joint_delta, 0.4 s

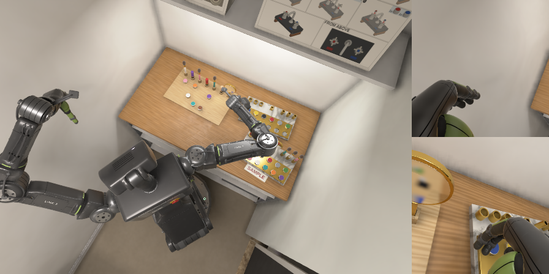R joints 87 110 -102 113 52 -75 94, 257 -615 63, 0 10 -100, 12 -99 -10, 43, tips 15 19 124, 24 76 126, 6 76 126, -10 40 66, -21 39 59. L joints -35 147 92 88 105 -102 57, 400 127 535, 0 0 -100, -100 0 0, 96, tips 15 12 123, 21 -106 124, 4 -106 125, -13 -107 122, -28 -104 102. Torso joints 446. Base. Camera -180 -152 1304, 28 -15 -95, -48 -88 0

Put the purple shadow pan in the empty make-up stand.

R482393509543454480540499t500500500i500498499m500499500r500500499l500500500 L500500500500500500501500 B500500500
